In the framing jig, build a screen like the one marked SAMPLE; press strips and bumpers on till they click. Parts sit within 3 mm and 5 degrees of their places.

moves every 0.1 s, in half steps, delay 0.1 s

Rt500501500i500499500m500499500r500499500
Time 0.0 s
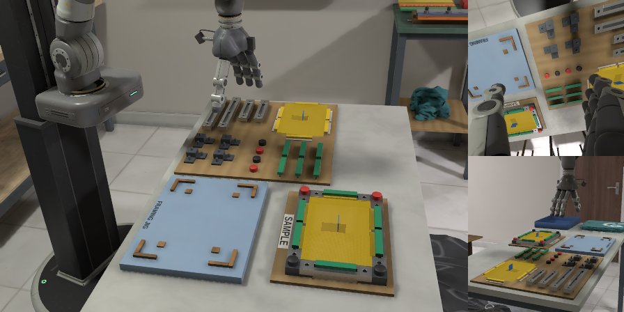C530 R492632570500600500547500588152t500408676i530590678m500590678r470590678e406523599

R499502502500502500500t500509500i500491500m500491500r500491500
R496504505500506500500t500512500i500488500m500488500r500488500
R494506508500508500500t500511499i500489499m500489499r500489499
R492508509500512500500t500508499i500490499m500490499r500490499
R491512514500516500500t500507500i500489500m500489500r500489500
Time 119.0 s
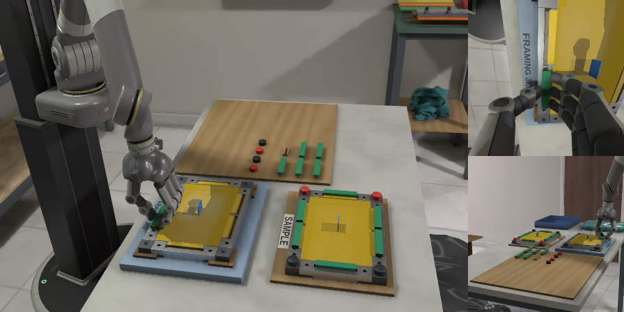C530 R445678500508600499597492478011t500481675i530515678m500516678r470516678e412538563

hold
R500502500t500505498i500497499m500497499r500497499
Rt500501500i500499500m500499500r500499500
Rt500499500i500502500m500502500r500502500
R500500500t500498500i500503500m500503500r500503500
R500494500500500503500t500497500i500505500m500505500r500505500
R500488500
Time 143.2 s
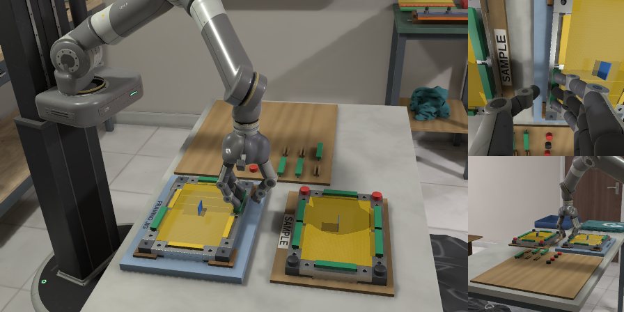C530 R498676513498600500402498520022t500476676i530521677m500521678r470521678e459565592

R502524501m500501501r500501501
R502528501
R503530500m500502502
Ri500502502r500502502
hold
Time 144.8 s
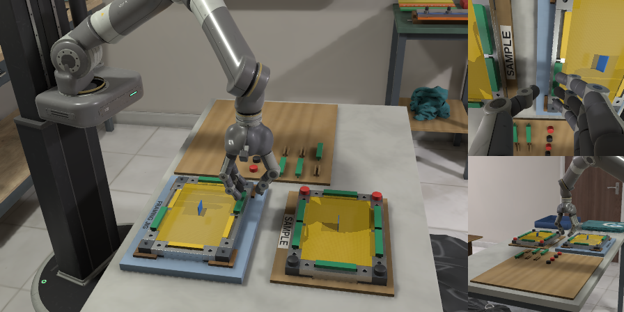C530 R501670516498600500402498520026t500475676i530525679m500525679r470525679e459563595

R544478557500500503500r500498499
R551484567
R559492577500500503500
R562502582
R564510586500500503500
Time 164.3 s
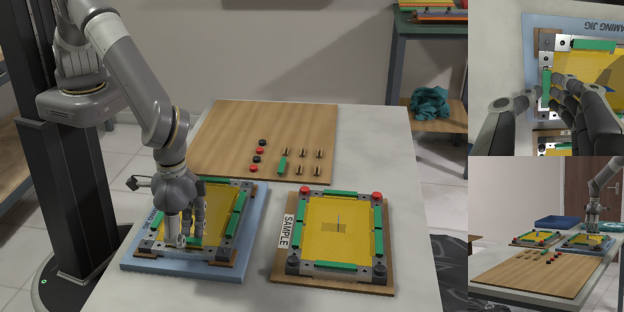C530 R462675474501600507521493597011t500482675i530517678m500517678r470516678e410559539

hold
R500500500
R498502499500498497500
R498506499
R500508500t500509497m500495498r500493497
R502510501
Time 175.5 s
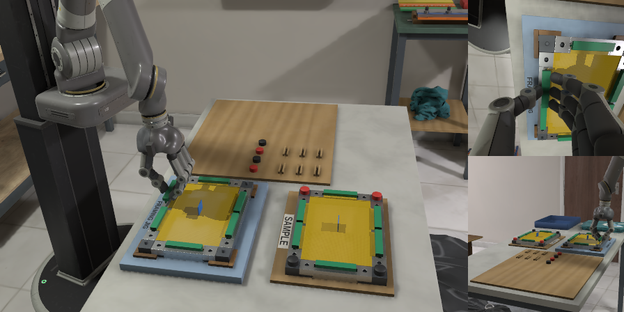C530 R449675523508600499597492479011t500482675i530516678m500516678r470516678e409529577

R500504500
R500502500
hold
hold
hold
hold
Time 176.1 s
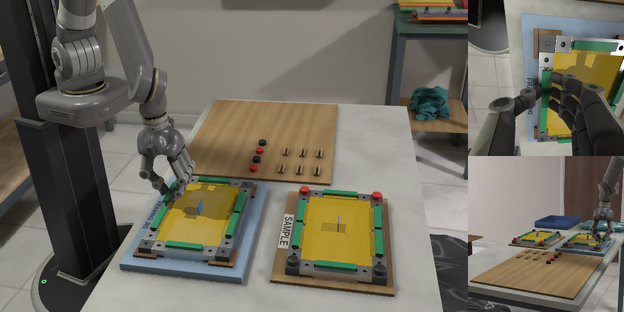C530 R450676523507600498597492479011t500482675i530516678m500516678r470516678e409530576

R500500500500502500500
R501500498
R501504498
R500508500
R500508500
R500508500
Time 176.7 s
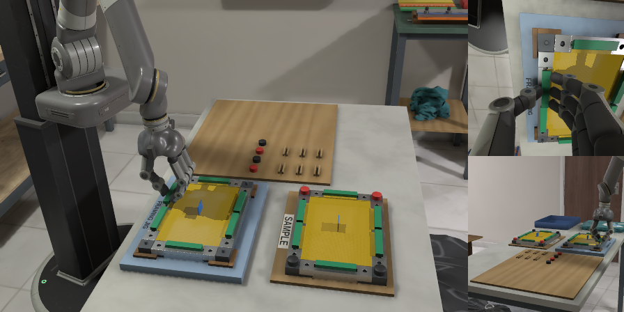C530 R450677523507600498597492478011t500482675i530516678m500516678r470516678e410531575

R500506500
R499504502
hold
R500500500
hold
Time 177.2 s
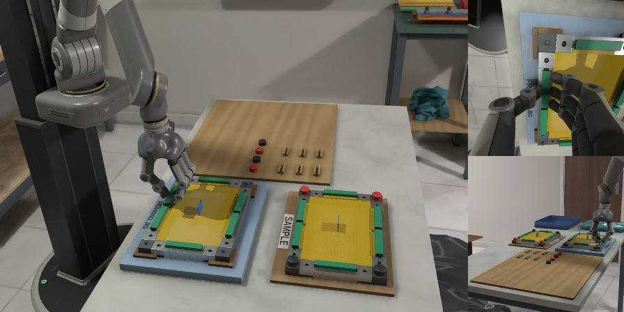C530 R450678523507600498597492478011t500482675i530516678m500516678r470516678e410531575

hold
R500500500t500507498i500495499m500496499r500496499
R500502500t500503499i500498499m500499499r500498499
Rt500499500i500501500m500501500r500501500
R500498500t500498500i500502500m500502500r500502500
R500492500t500497500i500504500m500503500r500504500
R500488500500502503500t500497500m500503500
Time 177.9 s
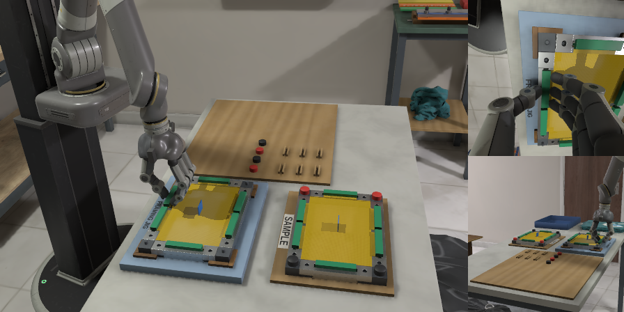C530 R450678523507600498597492478014t500480676i530517678m500518678r470518678e411531574

R497486500502502504500i500504500m500503500
R494486501501500506500t500498500r500502500
R487490503501500506500m500502500
R483494505501500506500t500499500
R483498505t500499500
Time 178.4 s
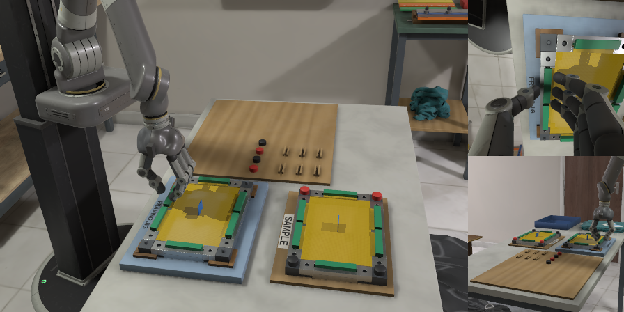C530 R448675524504600499597496477021t500477676i530522678m500521678r470522678e410530577

R486502504
R490508502
R494510501
R499514502
R500516500
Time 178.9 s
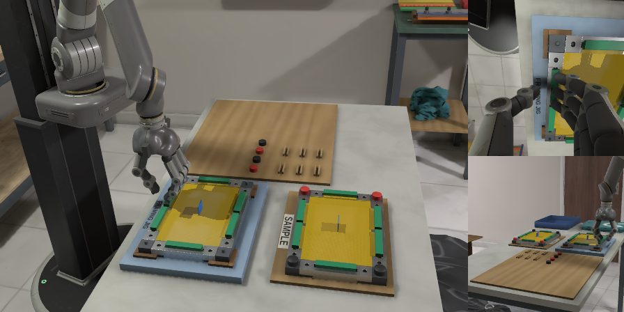C530 R445676524503600499597497477022t500476676i530522678m500522678r470522678e410530577

R499520502502500501500r500501501
R499524502m500501501
R496526502i500502502m500502502
R496528502i500503502m500503502r500504502
Ri500504503m500504503
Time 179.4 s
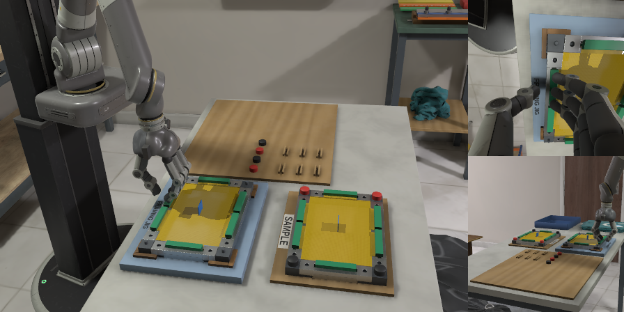C530 R446677524504600499597496478020t500476676i530520676m500520677r470519677e410530576

Ri500505503m500505503r500505503
Ri500506503r500506503
Rm500506503
R496526502i500507504m500506504r500507504
R496520502m500507504
R496512502i500507504m500507504r500508504
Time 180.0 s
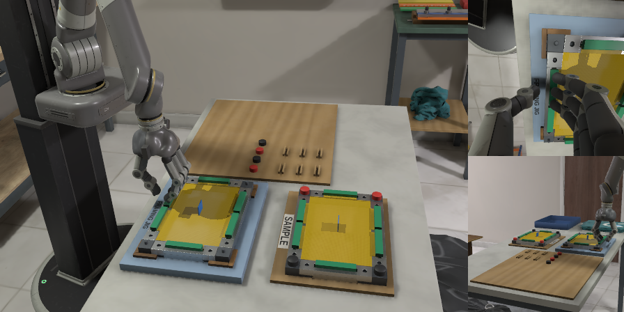C530 R445676524505600499597495478020t500476676i530520677m500520677r470520677e409530576

R499502502i500507503m500507503
R503488503t500496500i500510502m500510502r500510502
R512472510t500494500i500512501m500512501r500512501
R519460521i500504498m500504498r500504498
R530460532i500498498m500498498r500499498
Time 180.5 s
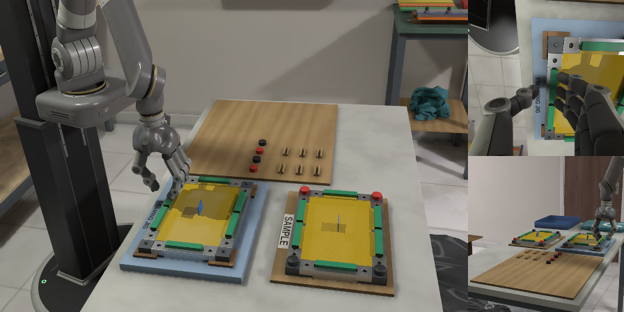C530 R446673525503600500597497477034t500473676i530530680m500530680r470530680e408529579

R543468543i500496498m500496498r500496498
R554476554500498503500
R562482566
R571490574
R576494580
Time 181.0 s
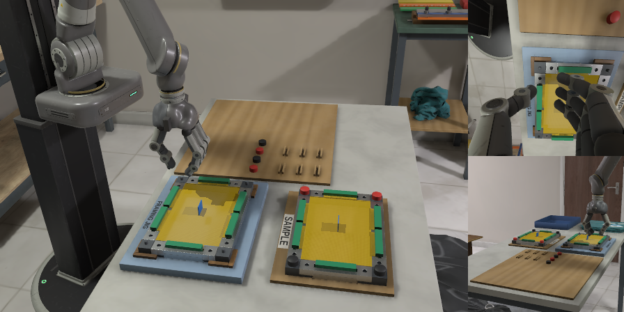C530 R458665539501600499598499478035t500470676i530529678m500529678r470529678e408525588

R578498582
R578502582502498501500
R578506582
R579512583
R579518583e552518525
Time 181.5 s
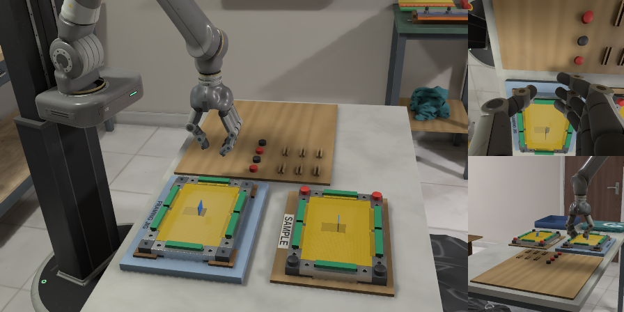C530 R480664561500600500598500479035t500470676i530529678m500529678r470529678e416527595

R578524582
R573530575501498498500
R565534569
R556534558
R546532548
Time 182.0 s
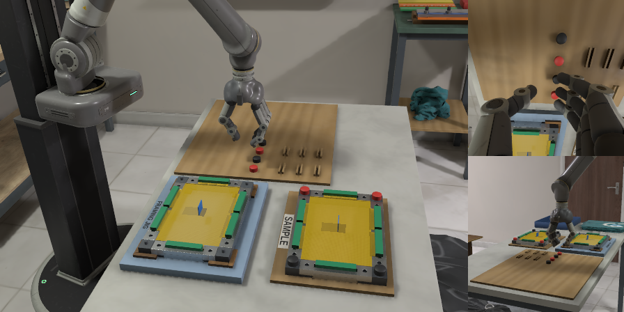C530 R501671583500600500598500480035t500470676i530529678m500529678r470529678e432534601

R533528535
R522524523500500500500
R511518512
R503512503
R498506499
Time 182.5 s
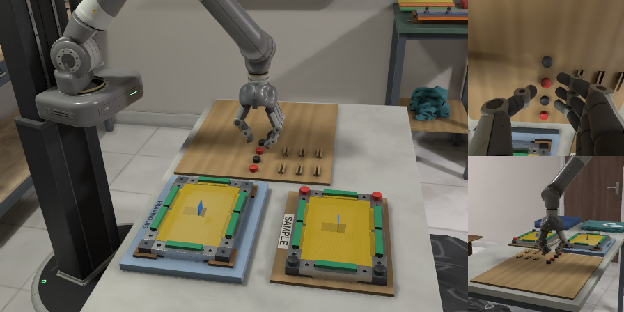C530 R509679592499600500598501480035t500470676i530529678m500529678r470529678e440540604

hold
hold
hold
R498506499
R498512499
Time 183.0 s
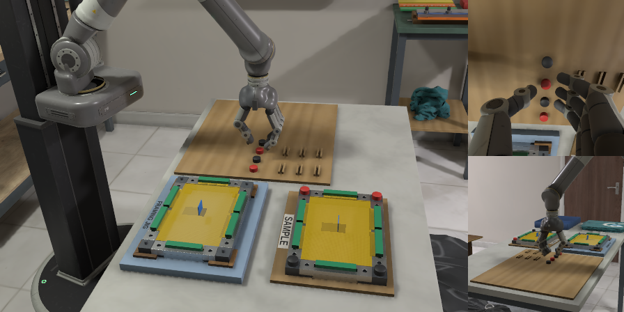C530 R509680592500600500598500480035t500470676i530529678m500529678r470529678e441540604

R499516502500498500500
R499518502
R498518499
R500516500
R500514500
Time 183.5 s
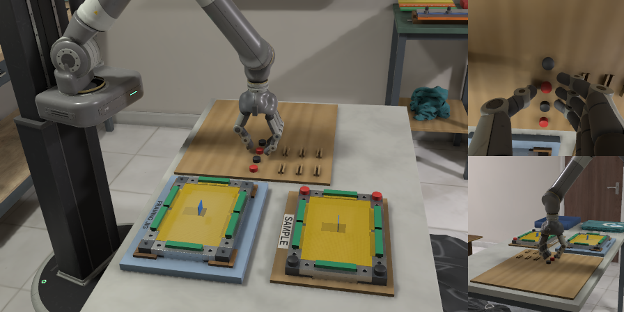C530 R509684592500600500598500481035t500470676i530529678m500529678r470529678e443542603

R500512500t500504500i500496500m500496500r500496500
R500508500t500512500i500488500m500488500r500488500
R500504500t500512500i500488500m500488500r500488500
Rt500501500i500499500m500499500r500499500
Rt500503498i500500499m500499499r500500499
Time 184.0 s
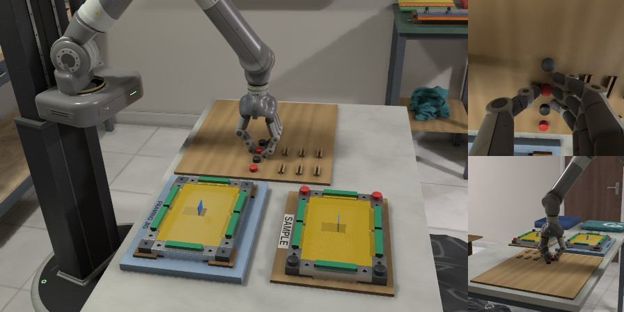C530 R509686592500600500598500481020t500478676i530519678m500521679r470518678e444544603

Rt500504497i500500499m500497498
Rt500505498r500499499
Rm500496499r500498500
R500494500m500495499
R500486500i500499500
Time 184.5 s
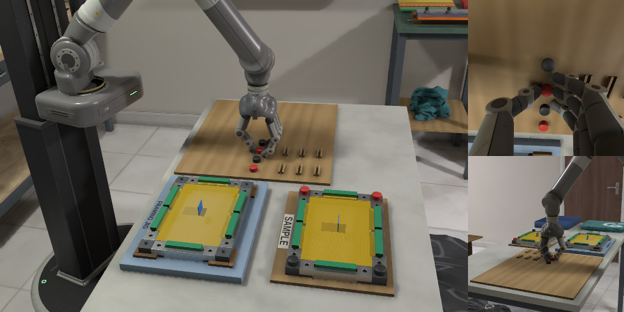C530 R509687592500600500598500481020t500479675i530519677m500522678r470519677e444544603

R500474500
R497468497
R488460490
R477456481
R464454468500502497500
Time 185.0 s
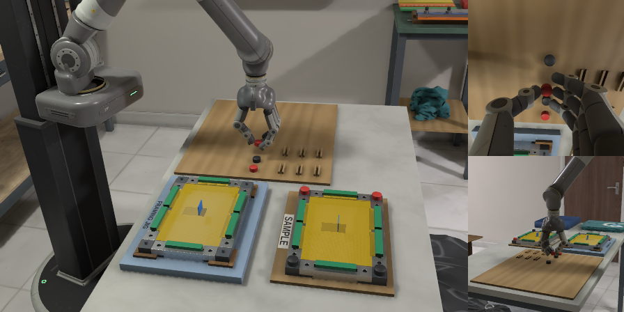C530 R507678590500600500598500481020t500479675i530518677m500522678r470518677e440540603

R452456458
R437460448
R424466438500500500500
R416476429498500499500
R410482424
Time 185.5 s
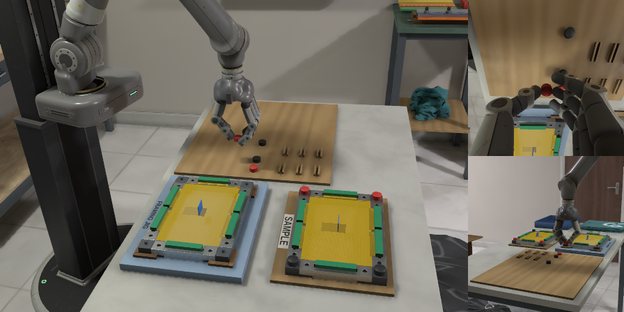C530 R490667576503600500598497480020t500479675i530518677m500522678r470518677e424530600

R408490423500500500500
R408500423501502498500
R413508426
R422514434498500499500
R436522445
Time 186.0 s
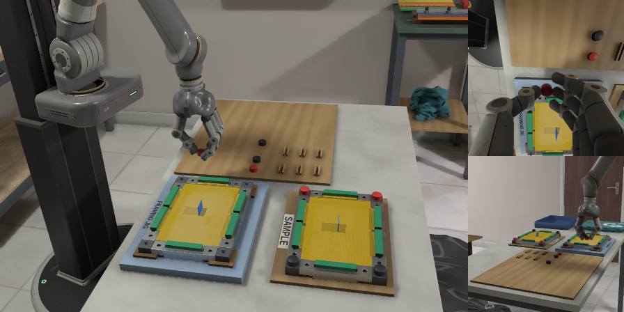C530 R466667555505600500598495479020t500479675i530518677m500522678r470518677e410524594

R447528454
R459526464
R473522476
R486516489
R494512498
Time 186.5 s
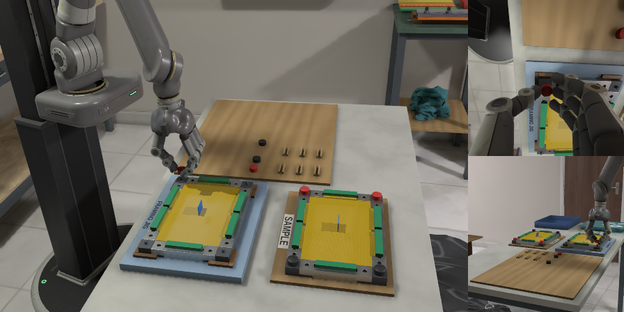C530 R454673545505600499598495480020t500479675i530518677m500522678r470518677e408525588

R500508500t500503500m500494498
hold
R502502501
hold
hold
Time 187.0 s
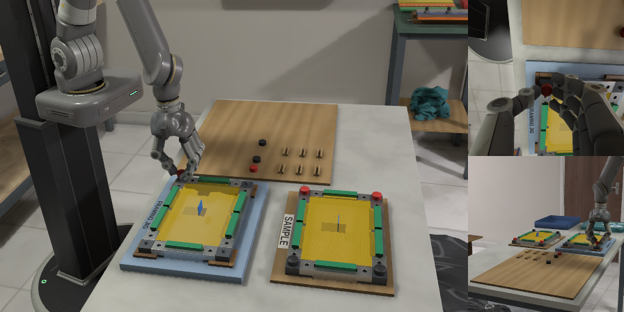C530 R454675545505600499598495479020t500479676i530518677m500522678r470518677e409526587

hold
R500502500
R500504500500502503500
R500504500
R500506500502500501500
R498508499
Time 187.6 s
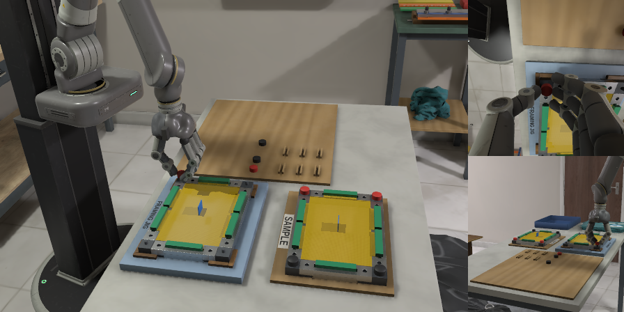C530 R454676545503600499598497479020t500479676i530518677m500522678r470518677e411526587

R501510498
R502508501
R500506500
hold
hold
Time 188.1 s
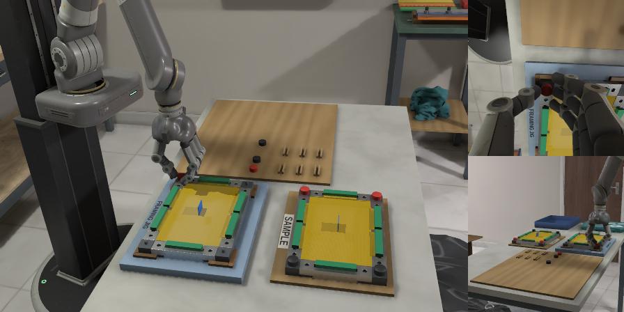C530 R454678545503600500598497479020t500479676i530518677m500522678r470518677e412527585

hold
Rt500502499m500497499
R500502500t500501500m500499500
Rt500498500i500502500m500502500r500502500
R500498500t500497500i500503500m500503500r500503500
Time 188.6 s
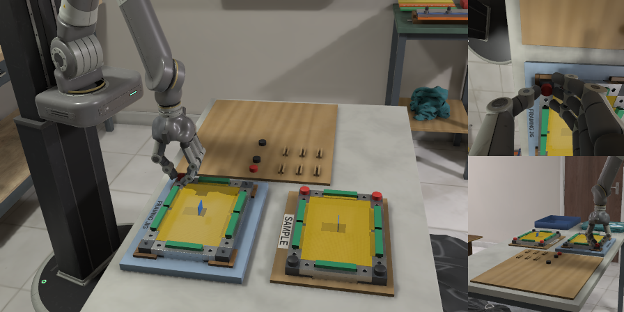C530 R454678545503600500598497479021t500478676i530518677m500523678r470518677e412527585

R500492500499500502500t500495500i500505500m500504500r500505500
R499486502500500503500t500494500i500506500m500505500r500506500
R496480502502500504500m500502500r500506500
R493480499501500506500i500504501
R487486503501500506500
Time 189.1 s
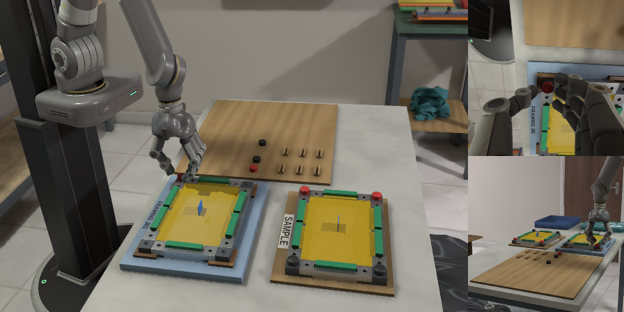C530 R453675545501600500598499479032t500472676i530525677m500527678r470525678e411527587

R482492506501500506500t500499500
R481498505
R485504503
R489508501
R494510501
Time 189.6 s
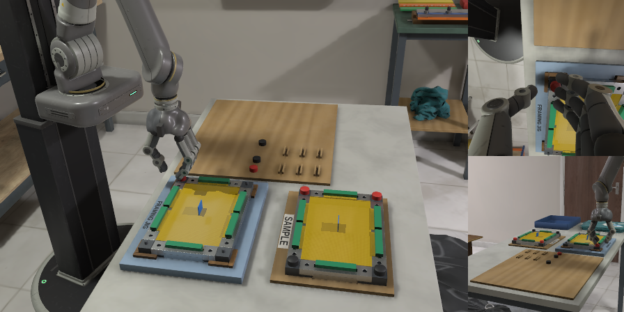C530 R449674546498600500598502479033t500471676i530527678m500527678r470527678e409525589

R497512500
R499516502
R499520502
R496524502m500502502
R496524502
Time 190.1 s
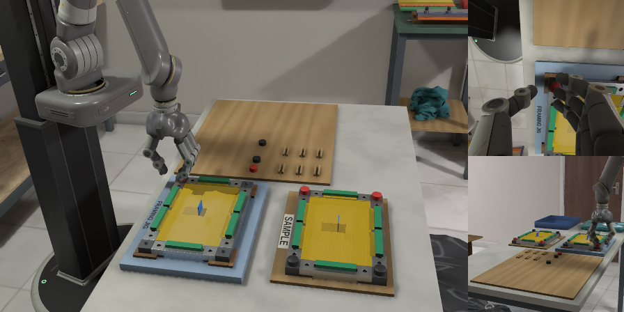C530 R449676546500600499598500479030t500471676i530527678m500524676r470527678e410526588

R493524502m500504504
Rm500505505
Rm500506506
Rm500507507
Rm500508507
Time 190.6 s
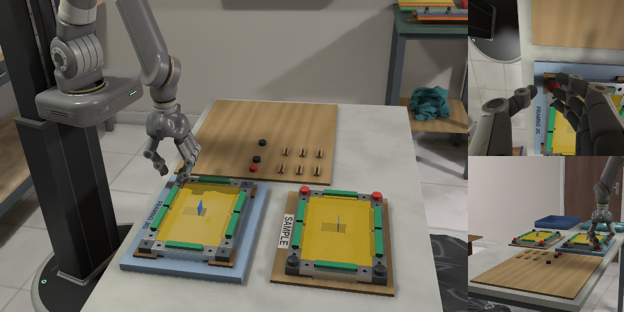C530 R449676546501600499598499479029t500471676i530527678m500524675r470527678e410526587

R493522502m500509507
R493518502m500510507
R493512502m500511507
R493504502m500511506
R497494503t500499500i500501500m500512505r500501501
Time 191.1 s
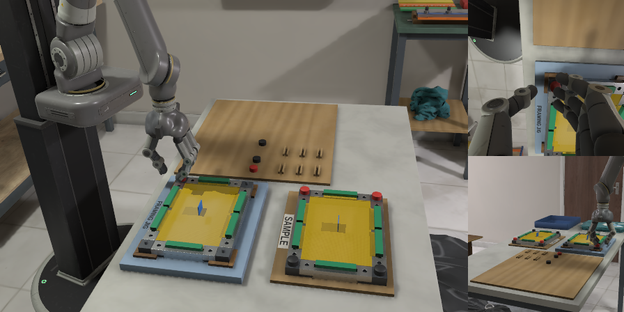C530 R449675546500600499598500479031t500471676i530527678m500525679r470527678e409526588

R512482507m500512503
R527470514m500509501
R539468522i500501500m500497497
R550472528m500492496
R566480536
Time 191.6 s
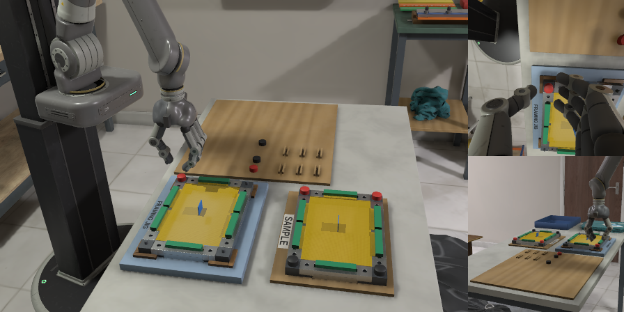C530 R455668550498600500598502479040t500470676i530528678m500534681r470528678e408524592

R578486543501498498500m500496498
R588494551
R593502553
R598512554498500499500
R598520554500500497500
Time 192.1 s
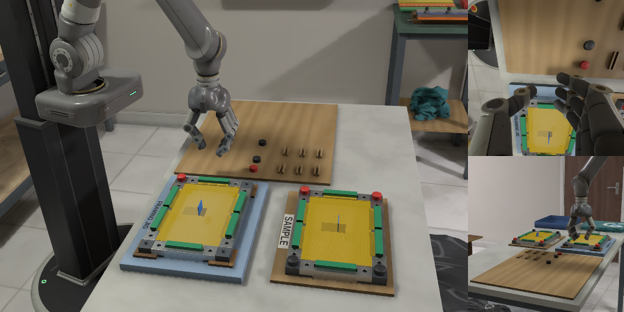C530 R478666563498600500598502480035t500470676i530528678m500528678r470528678e416526595

R589526552
R581532546e560534515
R569534539500498497500e555534514
R556534533
R541528523
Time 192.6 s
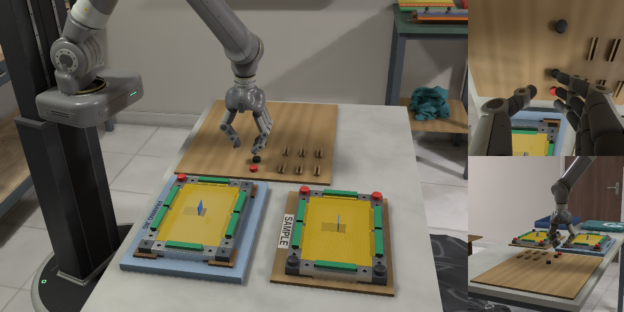C530 R501674576499600500598501480035t500470676i530528678m500528678r470528678e433535598

R527524514
R515518507
R504512501
R500506500
hold
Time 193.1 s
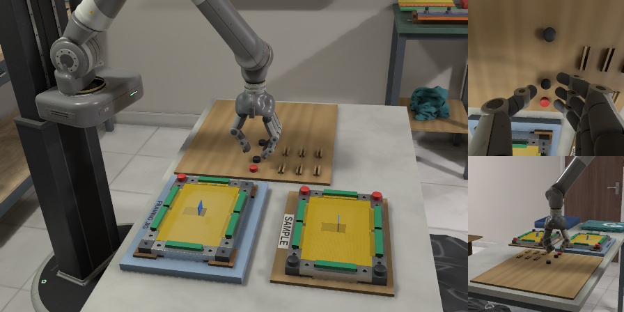C530 R506680579500600500598500480035t500470676i530528678m500528678r470528678e440540599

hold
R498500499
hold
hold
R500506500
R500512500
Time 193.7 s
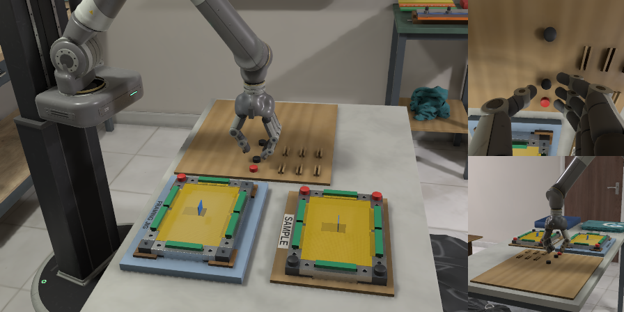C530 R506680579500600500598500480035t500470676i530528678m500528678r470528678e439540599

R500516500
R498516499
R498516499
R500516500
R500514500
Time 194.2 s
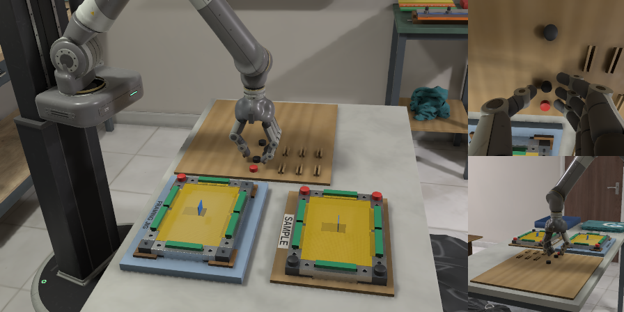C530 R506684579500600500598500480035t500470676i530528678m500528678r470528678e442542598

R500512500t500504500i500495500m500496500r500495500
Rt500512500i500487500m500488500r500487500
R500504500t500512500m500488500
Rt500502499i500498499m500499499r500498499
Rt500504498i500500499m500498499r500499499
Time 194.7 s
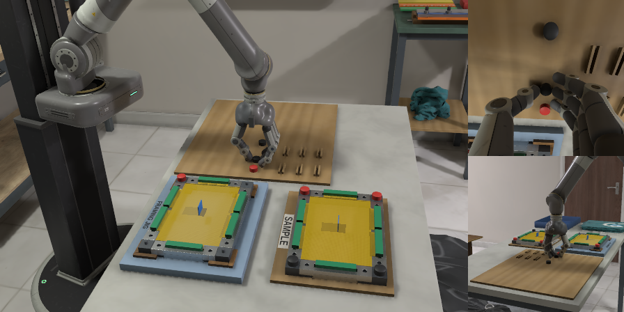C530 R506686579500600500598500480020t500477676i530519679m500521679r470519679e443544598

Rt500505498i500500499m500497498r500499499
hold
R500498500m500495499
R500492500i500498500
R500484500m500494499r500499500
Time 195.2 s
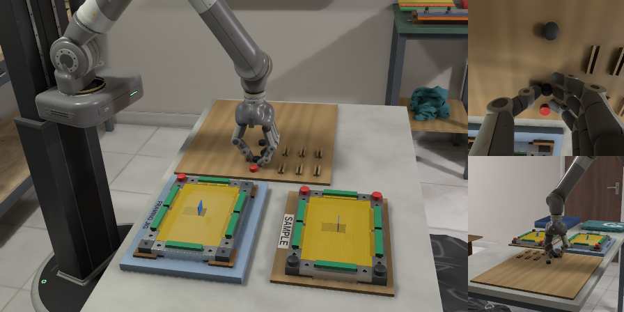C530 R506687579500600500598500480020t500479675i530518677m500522678r470517678e443544598

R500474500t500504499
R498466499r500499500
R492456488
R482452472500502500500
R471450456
